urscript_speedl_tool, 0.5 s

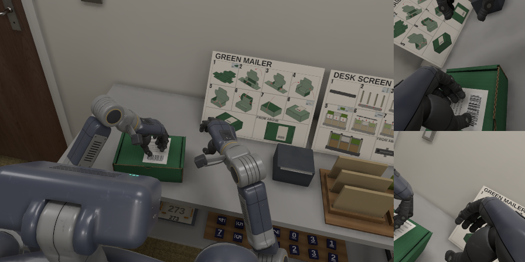R 64 649 663, -30 80 52, -10 -56 82, 46, tips 15 16 124, 21 78 125, 4 78 125, -12 78 121, -28 80 110. L -87 723 682, 5 100 2, -82 5 -57, 25, tips 15 -27 125, 21 -67 126, 4 -67 125, -12 -68 122, -28 -69 109. Base. Camera 1568, 4 68 73, 100 -6 0

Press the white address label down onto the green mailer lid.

speedl(in_tool([0.001, 0.000, 0.000, 0.00, 0.00, 0.00]), a=5) # right
rq_move(130) # right
set_thumb([0.000, 0.000, 0.000]) # right
set_index([0.000, 0.000, 0.000]) # right
set_middle([0.000, 0.000, 0.000]) # right
set_ring([0.000, 0.000, 0.000]) # right
set_little([0.000, 0.000, 0.000]) # right
speedl(in_tool([0.010, 0.009, 0.000, 0.00, 0.00, 0.00]), a=5) # left
rq_move(188) # left
set_thumb([0.000, 0.000, 0.000]) # left
set_index([0.000, 0.000, 0.000]) # left
set_middle([0.000, 0.000, 0.000]) # left
set_ring([0.000, 0.000, 0.000]) # left
set_little([0.000, 0.000, 0.000]) # left
set_base([0.000, 0.000, 0.000])
